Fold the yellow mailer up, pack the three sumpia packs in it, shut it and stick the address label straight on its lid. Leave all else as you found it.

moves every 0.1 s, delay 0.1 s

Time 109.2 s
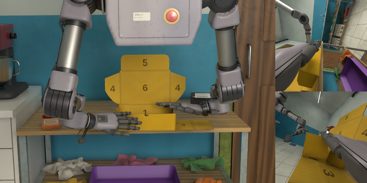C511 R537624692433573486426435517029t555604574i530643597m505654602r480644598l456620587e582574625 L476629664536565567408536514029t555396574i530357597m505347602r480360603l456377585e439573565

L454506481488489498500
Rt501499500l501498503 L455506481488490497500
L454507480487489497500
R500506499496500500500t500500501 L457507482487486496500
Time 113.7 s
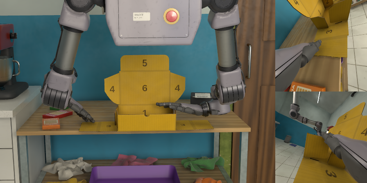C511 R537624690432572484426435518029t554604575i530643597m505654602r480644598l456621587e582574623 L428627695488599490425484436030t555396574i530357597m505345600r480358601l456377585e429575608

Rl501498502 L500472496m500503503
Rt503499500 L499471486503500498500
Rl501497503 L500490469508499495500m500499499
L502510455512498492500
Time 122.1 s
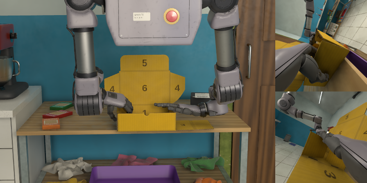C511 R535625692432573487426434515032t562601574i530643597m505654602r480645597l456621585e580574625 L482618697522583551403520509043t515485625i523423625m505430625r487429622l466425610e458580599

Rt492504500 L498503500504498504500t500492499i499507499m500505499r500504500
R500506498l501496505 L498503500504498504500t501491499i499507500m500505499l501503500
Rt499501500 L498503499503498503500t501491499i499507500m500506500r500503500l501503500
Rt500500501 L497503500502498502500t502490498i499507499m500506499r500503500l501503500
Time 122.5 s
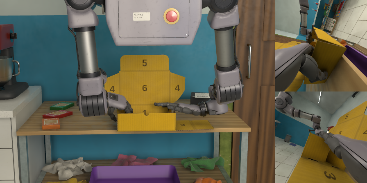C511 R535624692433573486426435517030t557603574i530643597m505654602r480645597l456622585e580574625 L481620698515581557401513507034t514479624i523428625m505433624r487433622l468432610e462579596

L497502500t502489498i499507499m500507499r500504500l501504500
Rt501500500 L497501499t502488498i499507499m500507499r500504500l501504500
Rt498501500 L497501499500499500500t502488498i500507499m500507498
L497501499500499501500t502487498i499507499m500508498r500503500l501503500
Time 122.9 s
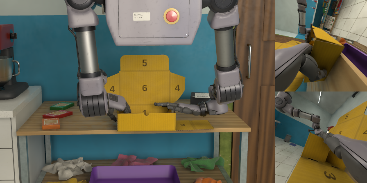C511 R535624692433573486426435516030t557603575i530643597m505654602r480645597l456623585e580574625 L480620698512580559401511505022t515473623i522434624m505437625r488438622l469437610e462579595

Rt497501500 L496501499t502487497i499509498m500510497r500503500l501503500
L495502499t502485496i499510497r500503500
Rt501500500 L495502499t503484495i499512497m500512496r500503499l501503500
Rt501500500 Lt503483495r500504498
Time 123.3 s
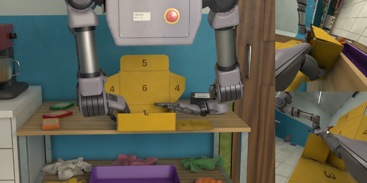C511 R535624692433573486426435516029t555604574i530643597m505654602r480645597l456623585e580574624 L479620698511580559401511505020t515471623i522435625m505438626r488440622l469440610e461579594

L495502499t503482495i499513497m500513495l500501500
Rt501500500 L494501499t503481494i499513496
Lt503480493i499514495m500513494r500503499
Rt499500500 L495501499
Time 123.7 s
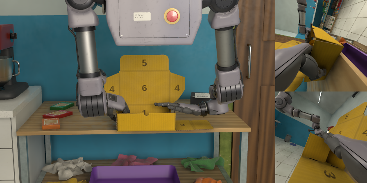C511 R536624692433573486426435516029t556604574i530643597m505654602r480645597l456623585e580574625 L479620698512580559401511505019t514471624i522435625m505438626r488440621l470442610e460580594

Rt497501500 L496501499t504478492i499514495m500514494
Rt496501500 L495500499
Rt499501500 Lt504476491i499515495r500503499
L495500499
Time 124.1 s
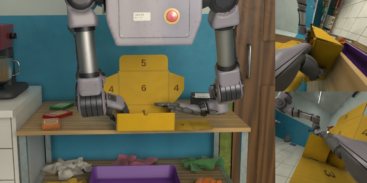C511 R536624692433573486426435517029t556604574i530643597m505654602r480645597l456623585e580574625 L478620698511580559401511505019t515470623i522436625m505438626r488441621l470442610e460580594

Lt504474490i499516494m500515493r500504499
hold
Rl502494506 Lt504473489i499517494
L497499499t504471488i499518494m500517493r500504498
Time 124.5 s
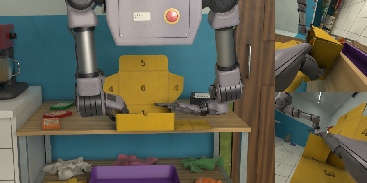C511 R535624692433573486426435517029t556604574i530643597m505654602r480645597l456623585e580574625 L478620698511580559401511505016t515469623i522437624m505439625r488441621l470442610e459580595

Lt504470488i499518494m500517493r500504498l500502500
Lt504469487i499517494l501503500
Lt505468486i499516494m500516493l501504500
Lt505468485i499514495m500515494r500503499l500504499
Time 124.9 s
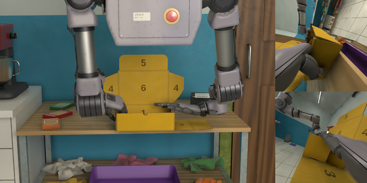C511 R535624692433572486426435517029t556604574i530643597m505654602r480645597l456621586e580574625 L477620698511580559401510505006t515466623i521444623m505445624r488444620l470444610e459580594

Lt505468485i499514495m500515494r500502500l501506498
L500500499t506466483i499514494m500516493l500506498
Lt505469486i499513495m500514494l500504499
Rl501497505 L500501500500499500500t502486495i500505498m500506497r500501499l500501500
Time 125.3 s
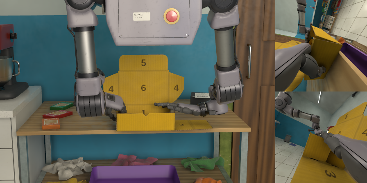C511 R535624692433572486426435517029t556604574i530643597m505654602r480645597l456621586e580574625 L477620698511580559401510505003t515465623i521446623m505447625r488445620l470445610e459580594

Rt499500501 L499501501t500500499i500499500m500500499r500500499l500499500
L500501501m500499500r500499500
Rl502493507 L500502500t500500499i500499500m500499500r500498500l500499500
R500508498t501500500l502492508 L501502499t500499500i500499500m500499500r500498500l500498500
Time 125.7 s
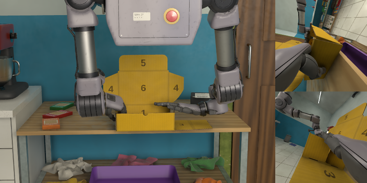C511 R535624692433572486426434516029t555604575i530643597m505654602r480645597l455624584e580574625 L477620698510580559401510504007t514467623i521445624m505446625r488444620l470444610e459580595

R500509500497500499500l502491509 L501501499t500501500i500497500m500497499r500497500l499497500
R500511501497500499500l502491509 L501501499t500504500i501494500m500493499r500495501l499494500
R500512501496501499500l501496504 Lt501505501i501493501m500491500r499494501l499494500
R501511500495501499500 Lt501505501r500495501l499494500
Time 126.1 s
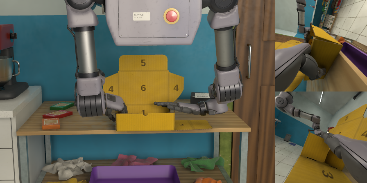C511 R535624693432573489426434513030t556604575i530643597m505654602r480645597l456621587e580574626 L477620698510580559401510504012t514469623i521442624m505442624r488441620l469441610e460580595

R501511499t499500500l501497502 Lt501501501i500497501r500497501l499496500
Rl501497502 Lt500498501i500498501r500498501
Rl501497502
Rl501496502
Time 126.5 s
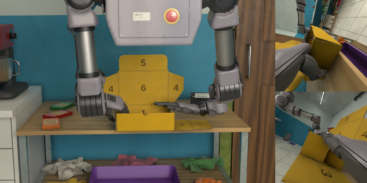C511 R535624694432573491427433512029t554604575i530643597m505654602r480645597l456621587e580574626 L477621698510580559401510504022t515473624i522436625m505435625r488436622l468434610e460580595

Rt500501500l501497501
Rt502500500l501497501
Rl501497502 L499500500
Rl501497502
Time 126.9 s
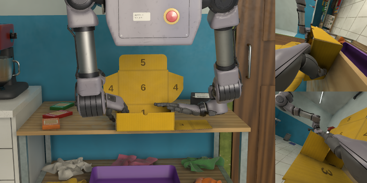C511 R535625694433573489426434514029t554605574i530643597m505654602r480645597l456621584e580573627 L477620698510580559401510504021t515471625i522436625m505435625r488435622l468434610e460580595

Rt502499500l501497503
hold
Rl501498504
Rt503499500
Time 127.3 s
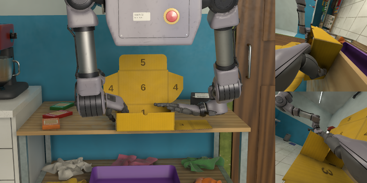C511 R535625694432573488426434515029t554604574i530643597m505654602r480645597l456621583e580573627 L477620699510580559401510504020t515471625i522436625m505435625r488435622l468434610e460580595

R500506497496500500500
R500505496l501497505
R500505496495500499500
Rt502499500l501496506
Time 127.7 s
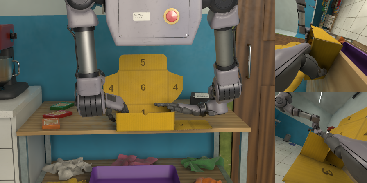C511 R535625694432573488426434515029t556604574i530643597m505654602r480645597l455623583e580573627 L477620699510580559401510504020t515471625i522436625m505435625r488435622l468434610e460580595

R500506497495501499500l501496506
Rt501500500
Rl502495507
R501507497495500500500t499500500l502493508
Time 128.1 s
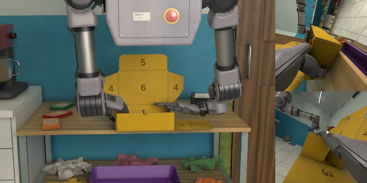C511 R535625694432573488426434516030t557603574i530643597m505654602r480645597l455625582e580573626 L477620699510580559401510504020t515471625i522436625m505435625r488435622l468434610e460580595

Rt501500500l502493509
Rt499500500l502493508
Rl502493508
Rl502492509
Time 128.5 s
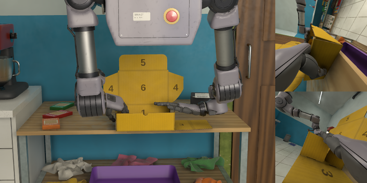C511 R535624694432572488427434515030t557603574i530643597m505654602r480645597l456623584e580573627 L477621699510580559401510504020t515471625i522436625m505435625r488435622l468434610e460580595

Rt499500500
Rl502494507 Lt500496500i500503500m500502501r500503500l501504500
Rt501500500l502494507 L497499500t500493500i500505500m500504501r500505500l501506500
Rt502499500 L496499500i499505500m500505500r500506500l501506500
Rl502494506 L496499500t500500499i499506500m500506500r501506500l501507500
